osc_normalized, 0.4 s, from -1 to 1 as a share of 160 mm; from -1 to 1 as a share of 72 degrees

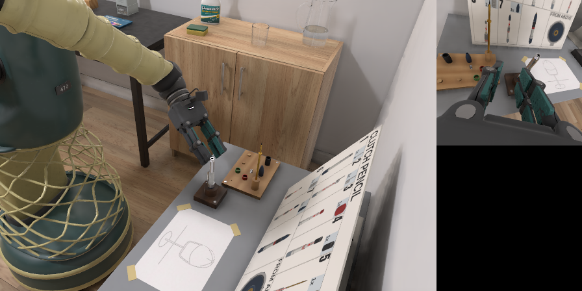R 734 -66 97, 75 -36 -56, -43 -90 0, 34. Base. Camera 997 -677 642, -29 73 -62, 91 40 4

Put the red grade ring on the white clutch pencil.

[0.166, 0.264, 0.018, 0.011, 0.012, -0.218, 0.40, 0.000, 0.000, 0.000]
